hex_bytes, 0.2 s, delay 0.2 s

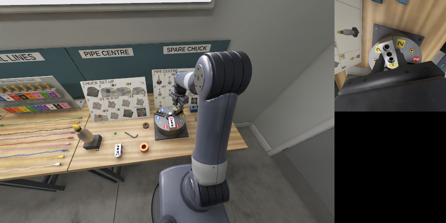R 75 555 497, 0 100 0, 60 0 -80, 33. Base. Head -5 50. Camera 699, 0 77 64, 100 0 0

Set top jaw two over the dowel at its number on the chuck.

8087FE844800800800FF7800800800800800
